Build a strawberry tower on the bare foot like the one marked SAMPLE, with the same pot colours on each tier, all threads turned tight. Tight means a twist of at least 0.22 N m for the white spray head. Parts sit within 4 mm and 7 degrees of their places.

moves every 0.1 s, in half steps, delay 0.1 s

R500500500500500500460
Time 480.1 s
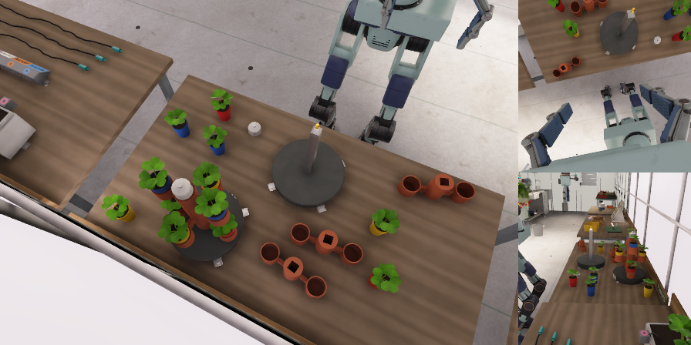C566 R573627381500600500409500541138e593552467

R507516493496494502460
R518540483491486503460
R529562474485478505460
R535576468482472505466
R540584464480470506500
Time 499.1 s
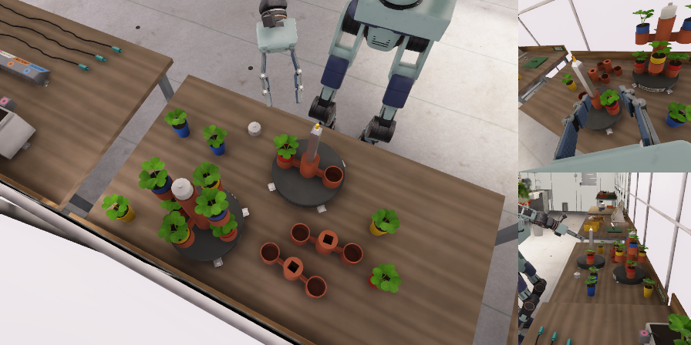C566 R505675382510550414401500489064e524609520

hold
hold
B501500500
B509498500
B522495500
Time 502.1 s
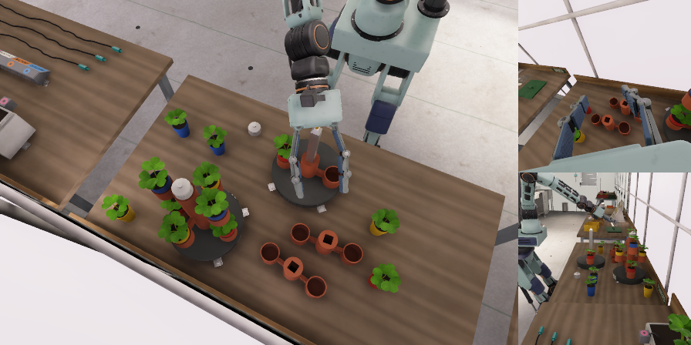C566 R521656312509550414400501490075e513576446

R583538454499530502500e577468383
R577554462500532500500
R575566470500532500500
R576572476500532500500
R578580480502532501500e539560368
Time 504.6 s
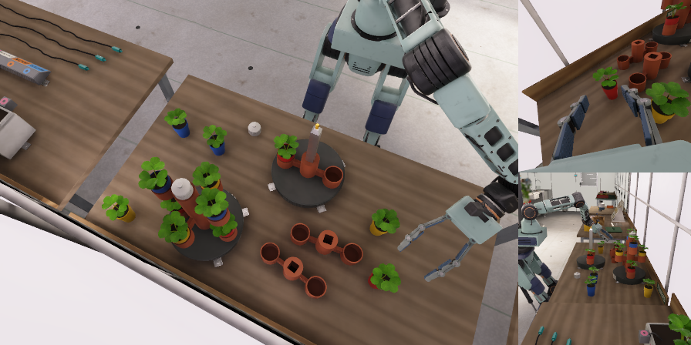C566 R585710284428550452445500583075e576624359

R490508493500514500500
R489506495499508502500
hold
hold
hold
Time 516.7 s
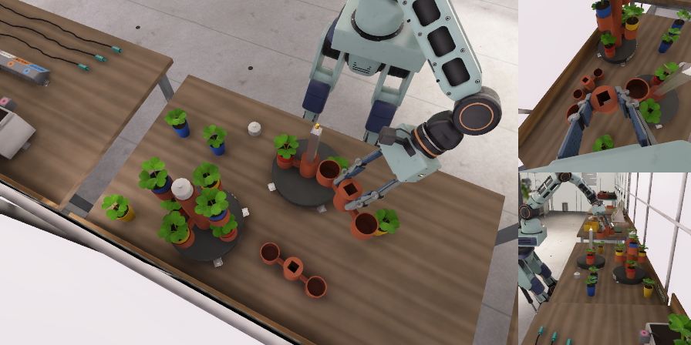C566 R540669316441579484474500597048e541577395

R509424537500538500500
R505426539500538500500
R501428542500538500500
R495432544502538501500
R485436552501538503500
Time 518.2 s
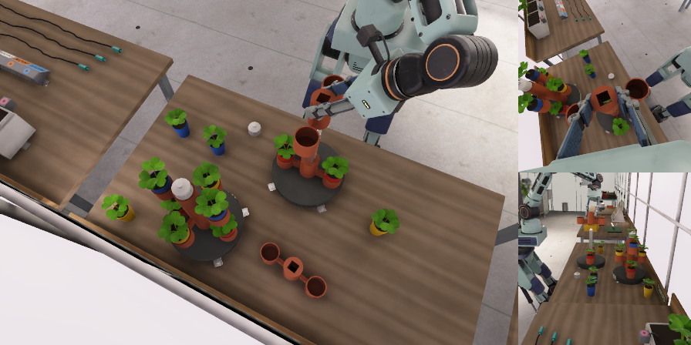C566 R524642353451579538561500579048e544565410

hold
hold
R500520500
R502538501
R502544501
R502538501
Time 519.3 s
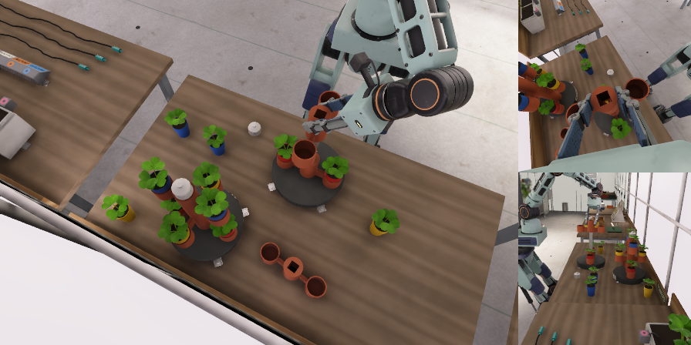C566 R524658353451578538561500579048e541569406

R501578498
R501580498499500497500
R500580500e477538470
R501570498e479536474
R501558498
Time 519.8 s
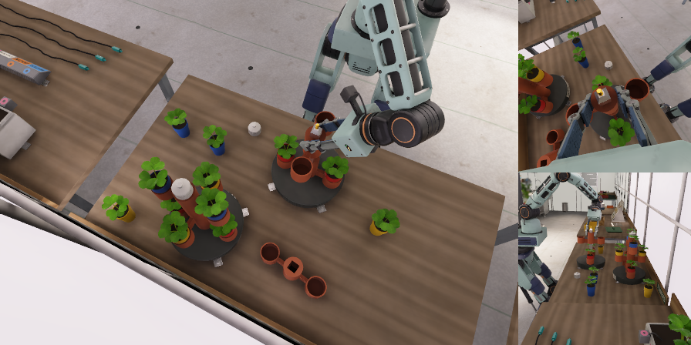C566 R524679353451578539561499579048e536578397

R501544498
R500534500
R500516500
hold
hold
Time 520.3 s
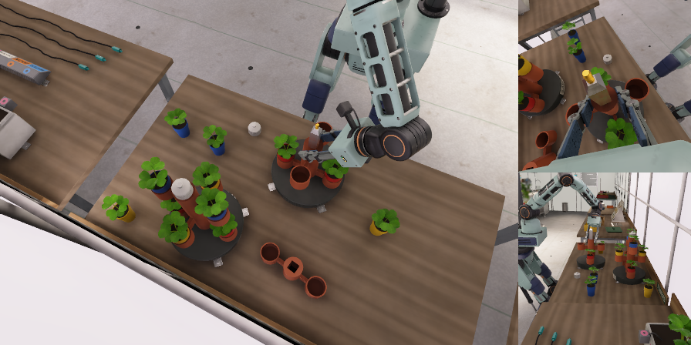C566 R524690353451578538561499579048e534583393

R501506498498502499526
hold
R501504498
R499498502
hold
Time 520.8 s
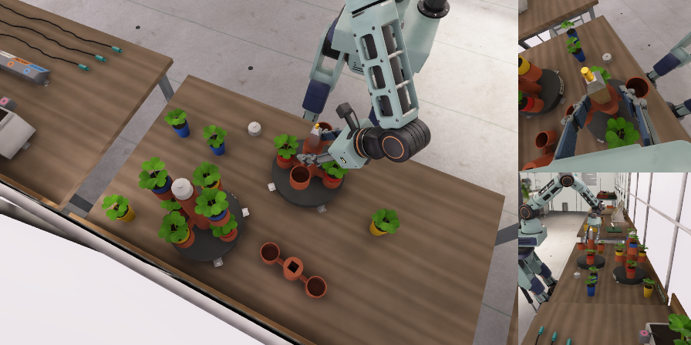C566 R524691353452579538562499579073e534584392

hold
hold
hold
R515476488
R534452477502498501500
R555448474502488504500
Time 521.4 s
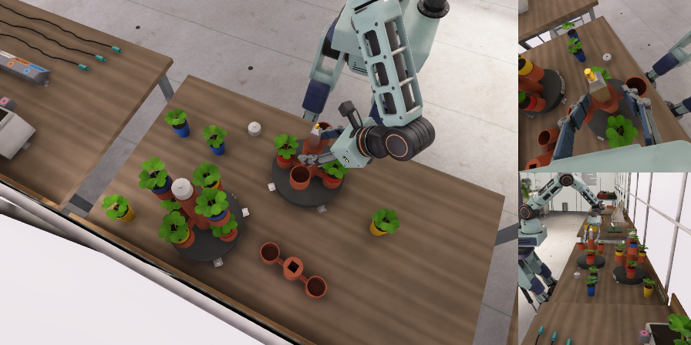C566 R526687351452579538562500579075e534583393

R572458478504476508500
R584484488506468509500
R588510498505466511500
R583526504504466512500e546514463
R584534507504464512500
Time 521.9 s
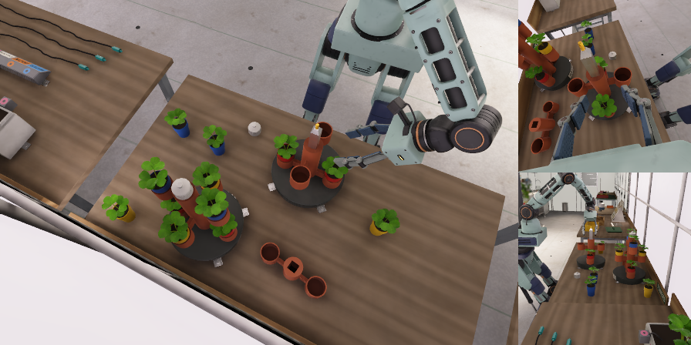C566 R547682347438573527540500592075e547580388

R583538502505464511500
R580540495503464509500
R578540484502464511500
R575540473500466512500
R573540462500464512500e567552460
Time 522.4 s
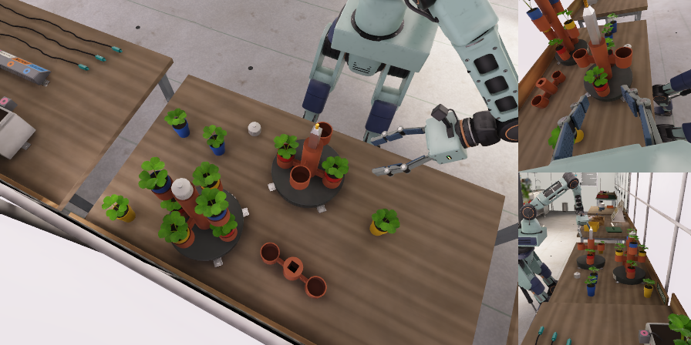C566 R568692345424564506507500600075e563588376

R568540454500464512500
R562538445498464511500
R558538438496464509500
R550540435496464509500
R546542434496464509500
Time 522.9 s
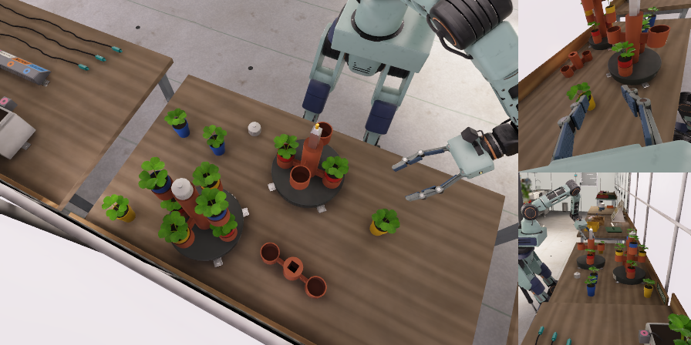C566 R586703331419555479474500597075e581602367

R528538442496470509500
R510530456497478505500
R498518474497488501500
hold
hold
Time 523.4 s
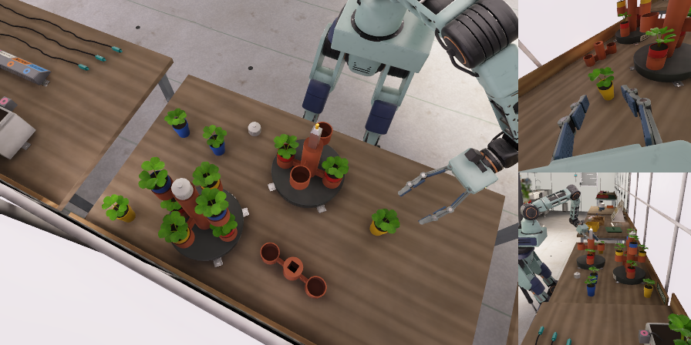C566 R590711319422550462456500590075e589611364

hold
hold
R479512491
R460526481e475514491
R444536473e466522487
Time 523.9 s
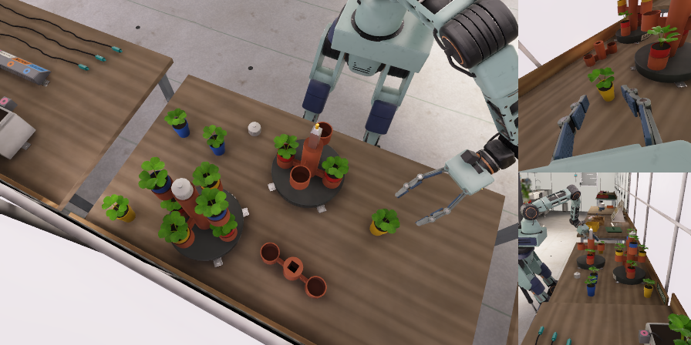C566 R587712318422550461456500590075e588611364

R439540469500500500490
R444536473
R458526480
R479514488
hold
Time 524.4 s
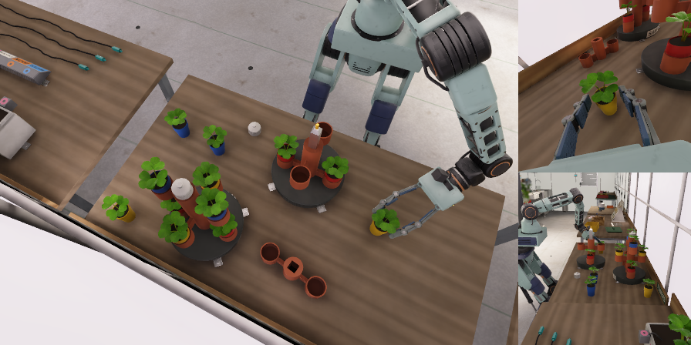C566 R574721312422550462456500590065e580616361

R500500500
R500498500500500500482
hold
hold
hold
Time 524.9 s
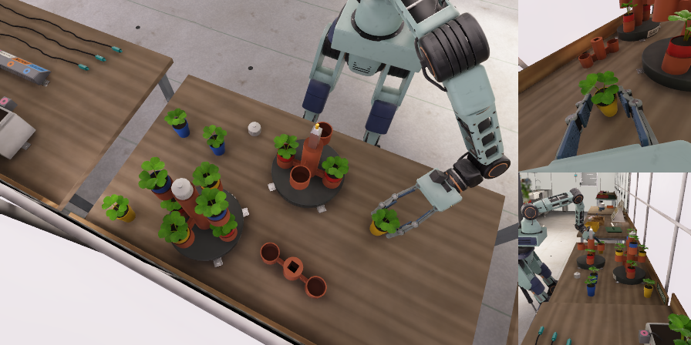C566 R573721311422550462456500590056e580616361

R502496501
R501470503
R498442506501502498500
R494426532504510491500
R491426561507520483500
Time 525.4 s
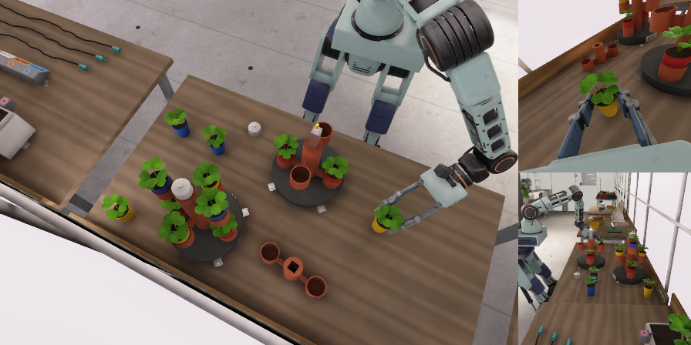C566 R573715312423551462456500590048e578611363

R489434579507524483500e453428536
R487442589507526483500
R482450593507528486500
R479450594505528489500
R471450588503526495500
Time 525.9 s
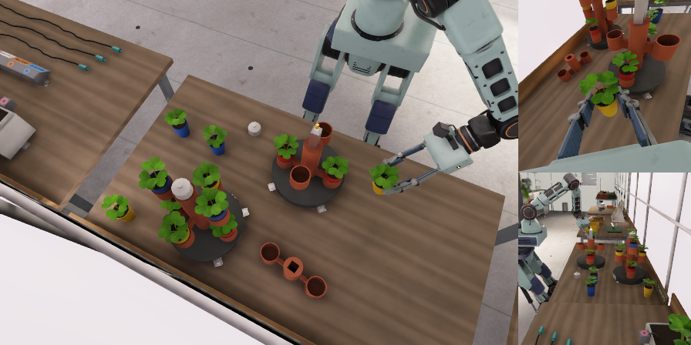C566 R570697335426565483478501597048e567591374

R458448582501528498500
R445446576501528503500e469452551
R435446570500528507500
R426448561501528513500
R419450554503528517500
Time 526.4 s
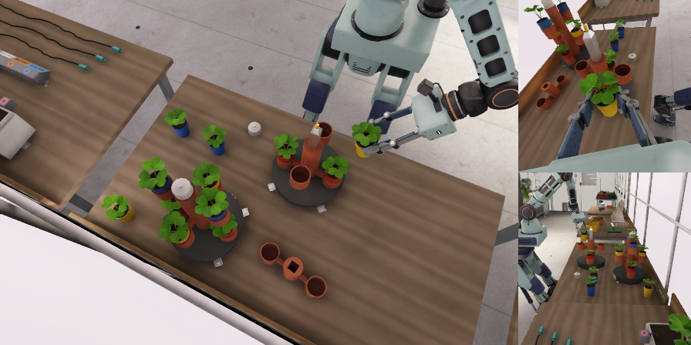C566 R557682356423564500501501600048e559576388

R415456549504526519500
R417466543503524521500
R434490535503520517500e481508497
R455512525502514511500e482522481
R478516512501506506500
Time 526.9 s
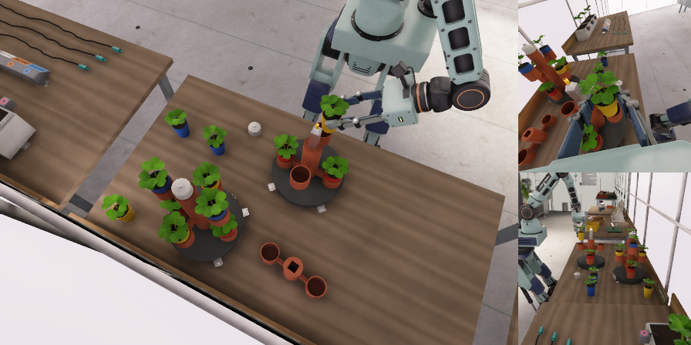C566 R537675368417552519522500597048e555571395

hold
hold
R501502498
hold
hold
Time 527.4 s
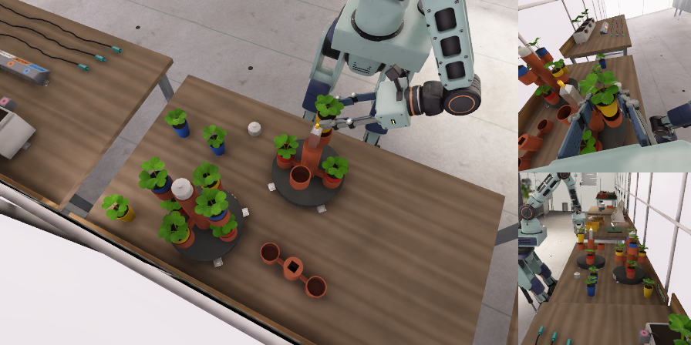C566 R535676369416550520524500597048e553573393

hold
R500518500
R500538500
R500546500
R500544500
R502542501
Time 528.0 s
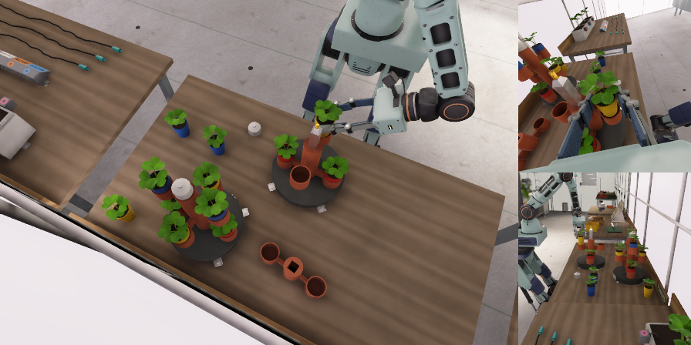C566 R535682369416550520524500597048e553578388

R502540501
R501524498
R500508500
R500504500498500499500
hold
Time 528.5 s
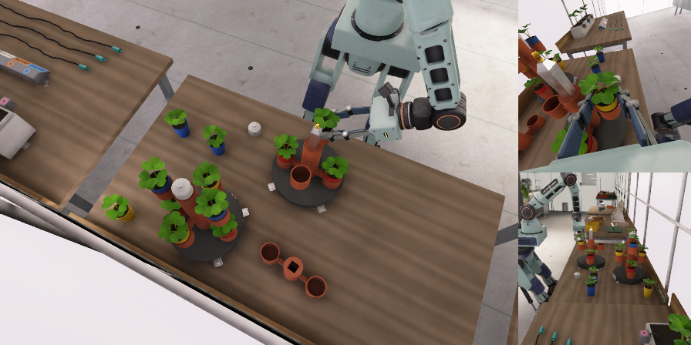C566 R535691369416550520524500597048e553583382

hold
R501502498501500498516
hold
hold
hold
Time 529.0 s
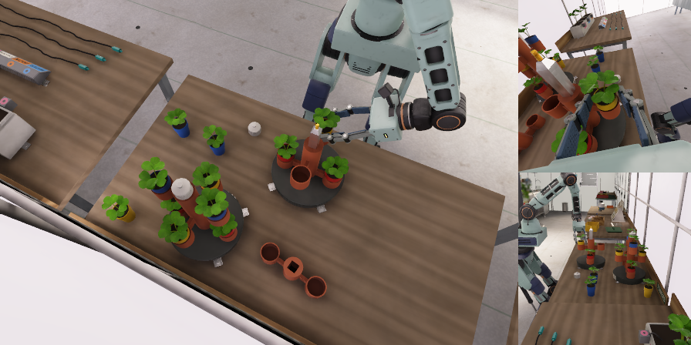C566 R535691368416550520524500597064e553583382

hold
hold
R526484493
R551464488500500500510e522488503
R555438481499496502500e524472518
R538418479500492500500e520456539
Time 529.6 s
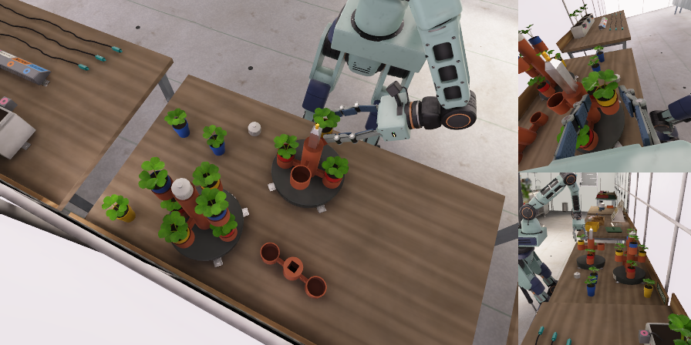C566 R541687367416550520524500597068e555582383

R500406481500490500500
R465404484500488500500
R442404486499486502500
R438410488501486503500
R434412488502486501500
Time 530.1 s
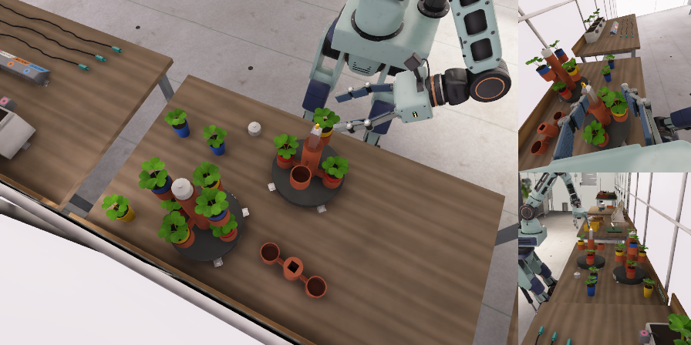C566 R540665362415551512515501599075e558565402

R431414485502486501500
R427420488501488503500
R421422486499486502500
R415430487499486502500
R409436486499486502500
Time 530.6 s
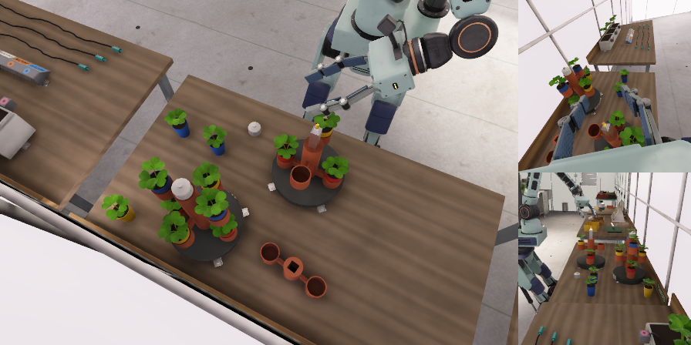C566 R519640359414551501501500600075e566554429

R404448482500486500500
R401460483500486500500
R395470481499486502500
R393478480499486502500
R391488481500484500500
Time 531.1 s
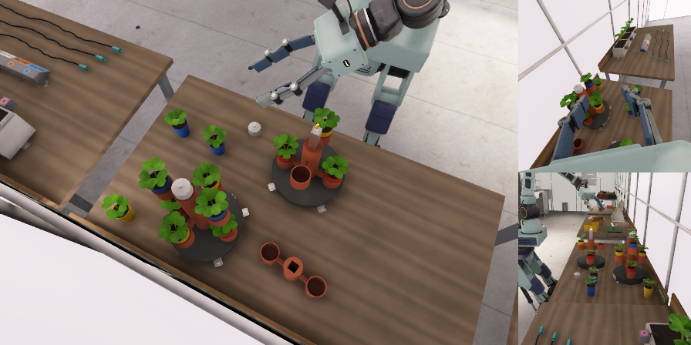C566 R495627356414551491490500599075e571552438

R392496482500484500500
R390502482499486502500
R389504480499486502500e437510487
R389504480500486500500
R388502481498486499500
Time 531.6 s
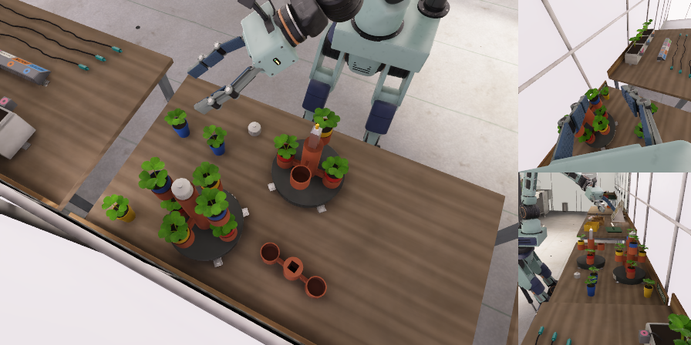C566 R462624351416550479475499597075e560553436

R389504480497484501500
R391506481497484501500
R388512481500486500500
R391522481500486500500
R396540480497486501500
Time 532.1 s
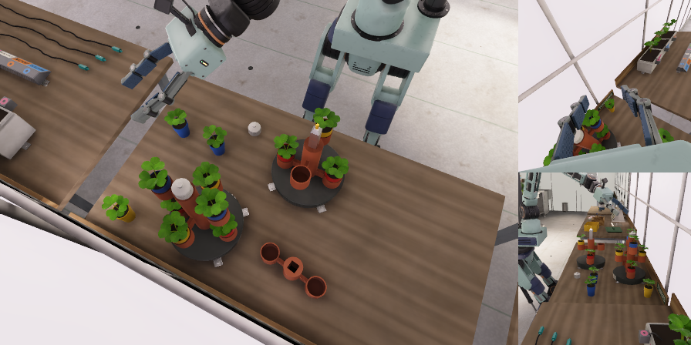C566 R432625346420550468463499593075e540559433

R407558482497486501500e413554491
R422580484500486500500
R438596488498486499500
R463606490497486501500
R481616492500486500500e430562516
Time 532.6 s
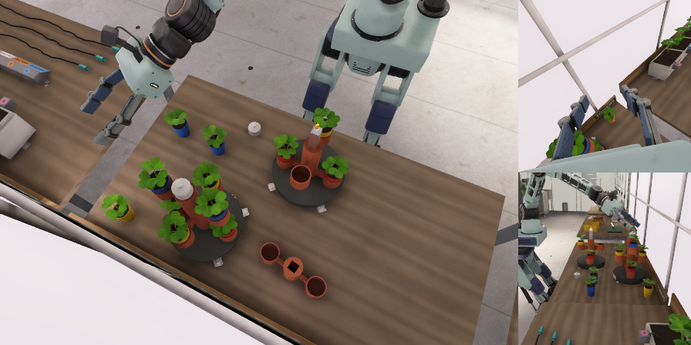C566 R409641343424550458451500587075e519573431

R492622495501486498500e418576537
R495616497498486499500
R501614498497486501500
R502612497497486501500
R501612496500486500500
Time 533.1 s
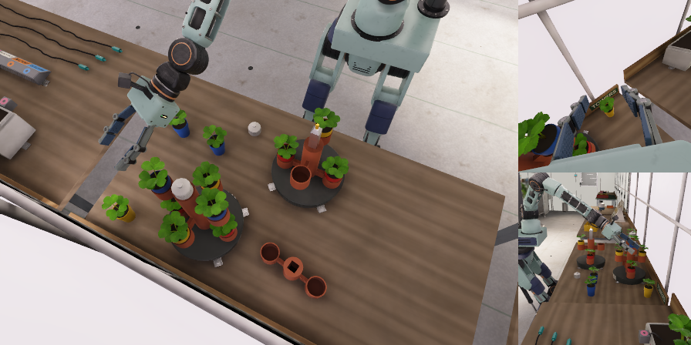C566 R406672342430550449440500580075e500592439

R498612496500484500500e448608535
R496610495499484502500
R493608496499486502500
R490590486500490500500
R487564484500492500500
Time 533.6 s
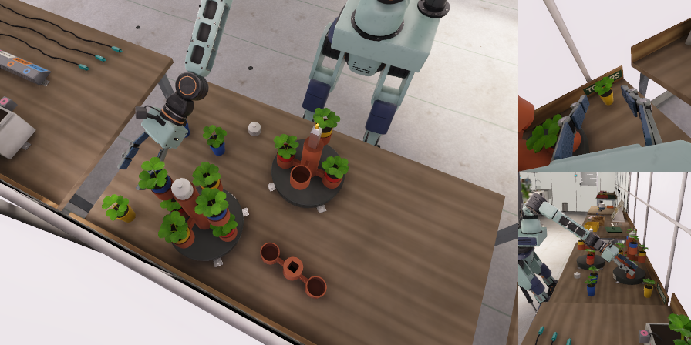C566 R405702341438550440430500572075e487621447

R492534490
R497512498
hold
hold
hold
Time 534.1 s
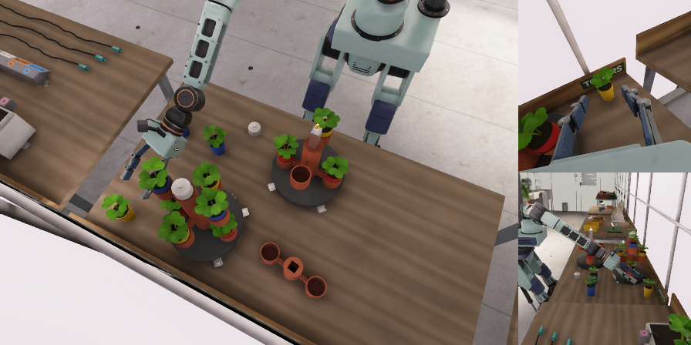C566 R403711339440550437428500569075e486630446

R487512484
R470524466503500499500
R460536452
R455538449503500499490
R459538456
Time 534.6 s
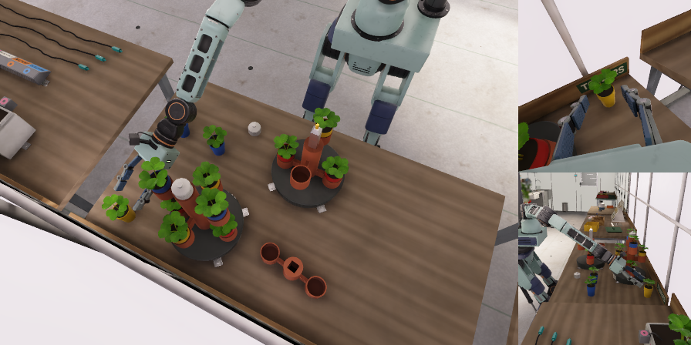C566 R396716331441551438427499569074e486635435

R468528465
R483512482
R493502493
hold
R500502500500502500482
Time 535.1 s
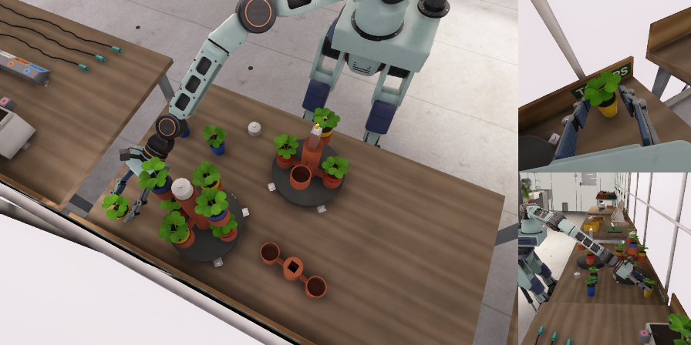C566 R390721325441551438427499569065e489644421

hold
hold
hold
R502494501
R502468504500498500500
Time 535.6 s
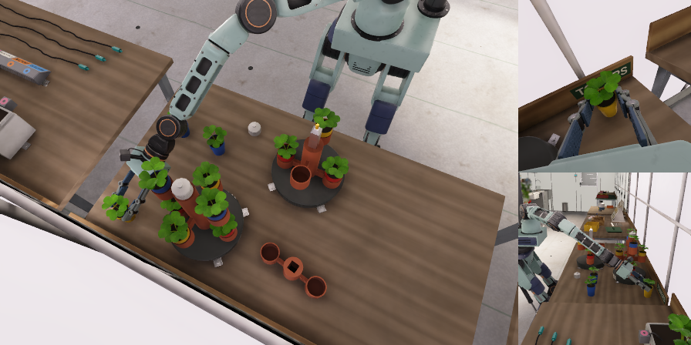C566 R391721325440551439428499569048e490644420

R507442507500496500500
R528434523500484500500
R553442540500470500500
R564450552498462499500
R570460553498460499500
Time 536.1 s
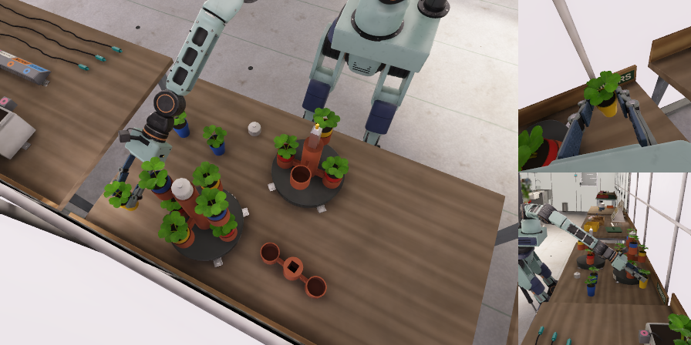C566 R398707331450551430418499558048e487631434

R574466556499460502500e500480603
R575468557499460502500
R576472555498460499500
R575474557499460497500
R577474558498460499500
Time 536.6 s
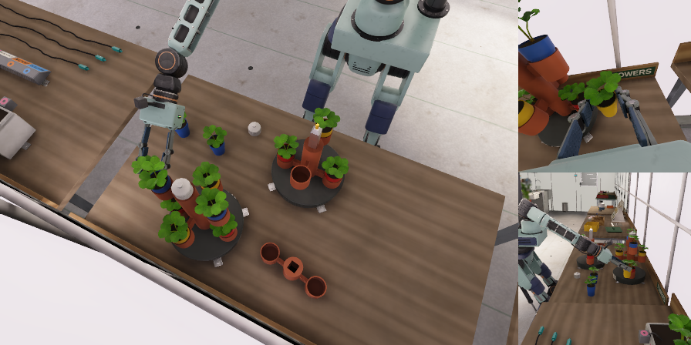C566 R419699346477551417403499526048e488625460

R582472554500458500500
R585472546500460500500
R587472538500460500500
R588472529499460497500
R592470520499460497500
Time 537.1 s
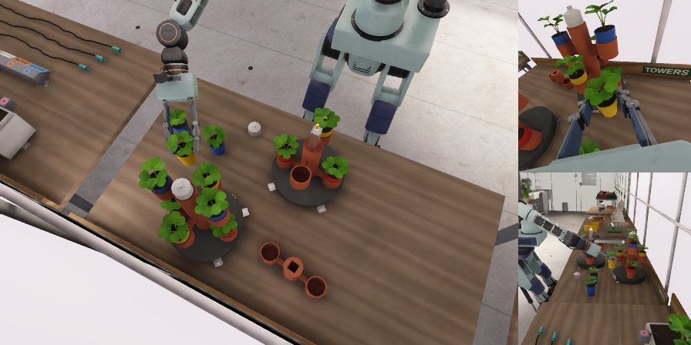C566 R441691358508551414400499490048e492620474

R594470509500460500500
R595470501500460500500
R594470488499460497500
R593472479499460497500
R591472471500460500500
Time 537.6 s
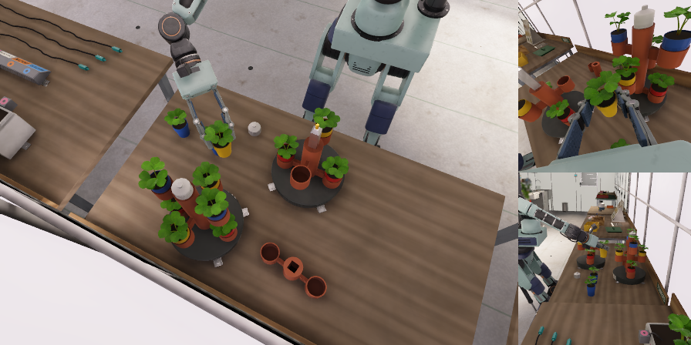C566 R466683358538551422410500456048e493615474

R590472466500460500500
R586474463500462500500
R586476463499462497500
R585476462499462497500
R586478461500462500500
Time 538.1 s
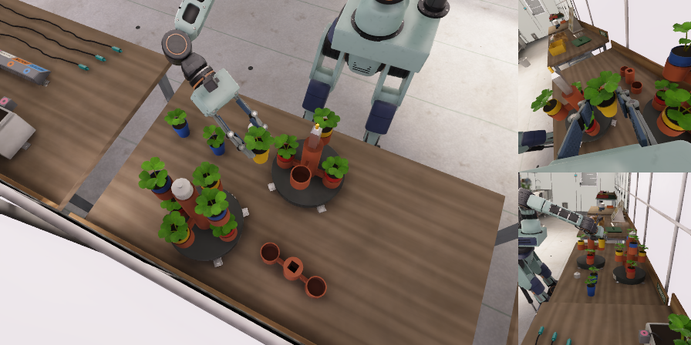C566 R490676348563550441432500427048e491612461

R589482460500462500500
R585492462498464499500
R565510471498472499500
R542522480500482500500
R522516493
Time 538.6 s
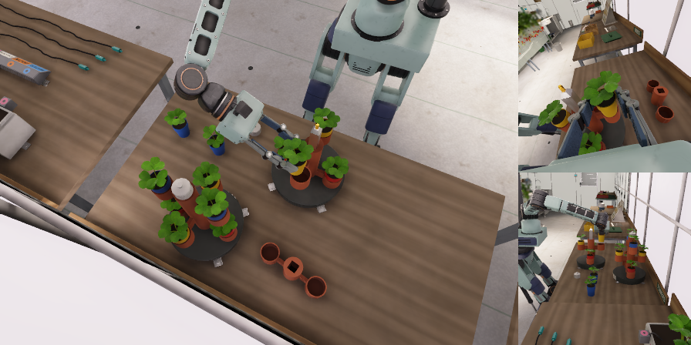C566 R511675338578550463458500409048e490614442

R507506497500498500500
R499500502
hold
hold
hold
R504518498499500502500
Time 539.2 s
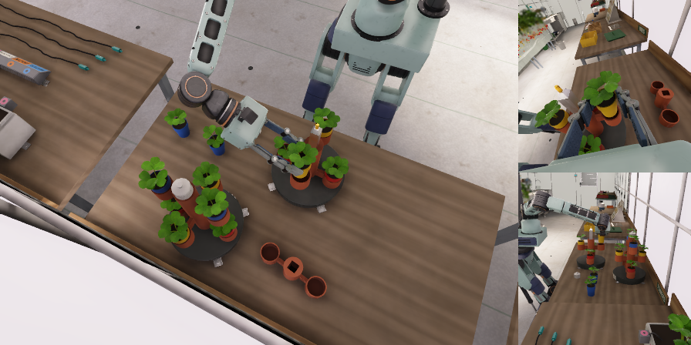C566 R512676338579550465460500408048e490615439

R509536497501500503500
R507544497
R503542499
R500544500499500502500
R500538500
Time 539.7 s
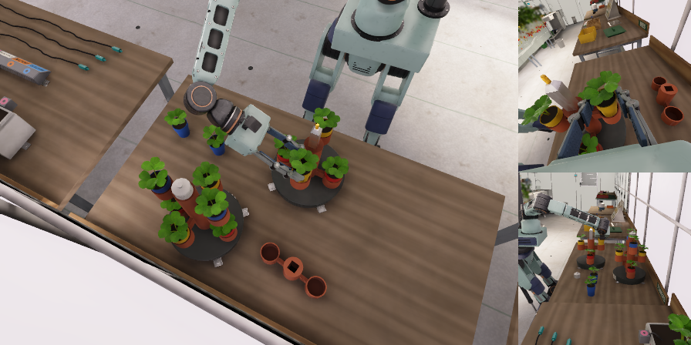C566 R514685337579551465460500408048e489619438

R500522500
hold
hold
R500500500
R500500500500500500516
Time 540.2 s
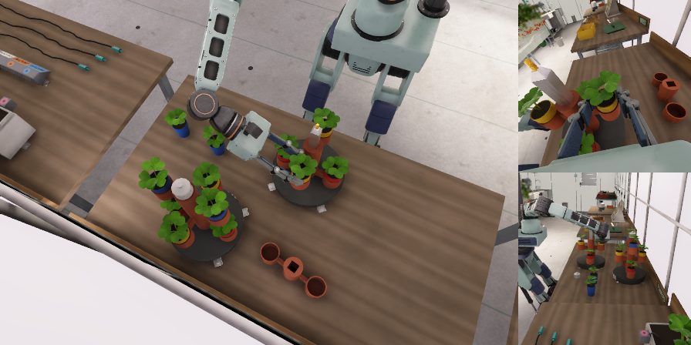C566 R514690337578552465460499408048e488622438

hold
hold
hold
hold
hold
R476484511
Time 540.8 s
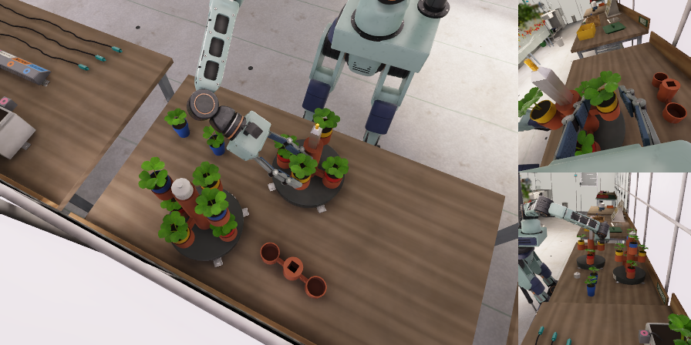C566 R514690337578552465460499408064e488622438

R452468519500500500516
R436450518501506503500
R436438506504514505500
R455428478506522509500
R479426445507526512500
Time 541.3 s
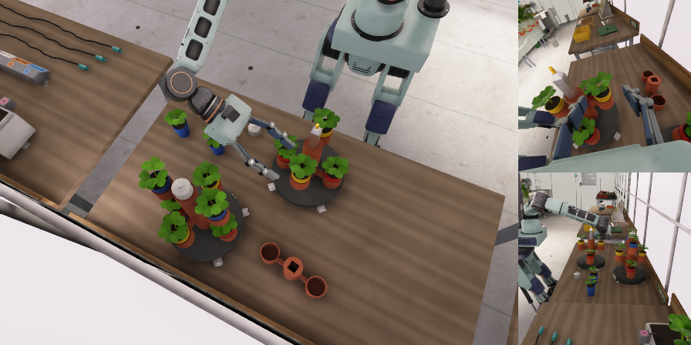C566 R500678340574554460453499412080e489617440

R503438423507528512500
R512456410507530512500
R513498411508530510500
R513534411511530509500
R513566422511530509500
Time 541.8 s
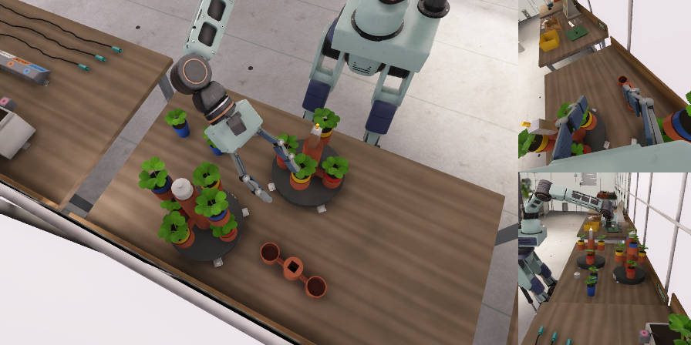C566 R500669318556565448432500427080e496602434

R510580434509530511500
R509590443511532509500
R508592448511532509500
R508594448511530509500
R510592449512530508500
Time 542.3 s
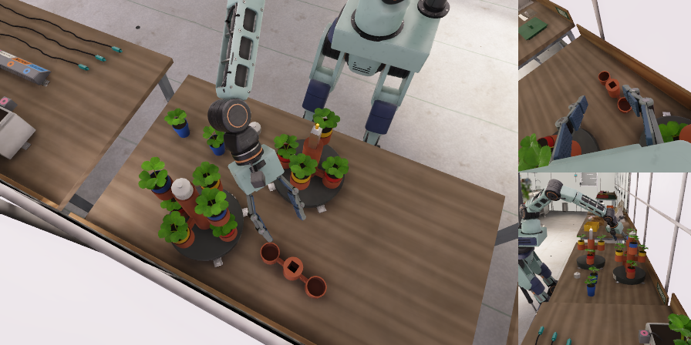C566 R503690301535574442414500449080e500601419

R509576458508524505500
R508558469507516504500
R504532483
R503512492502504501500
hold
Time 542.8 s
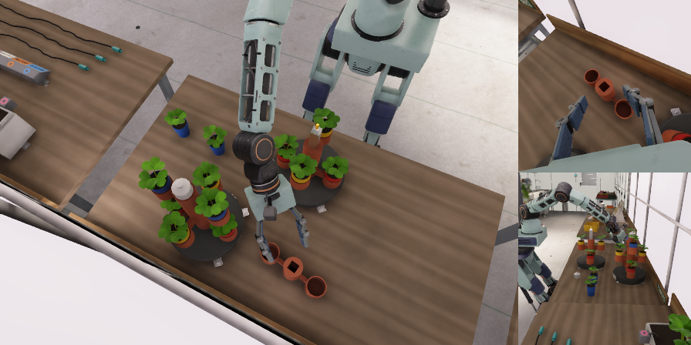C566 R505705292524579443407500462080e505604405

R502502501
hold
hold
hold
R505516489
R512532474
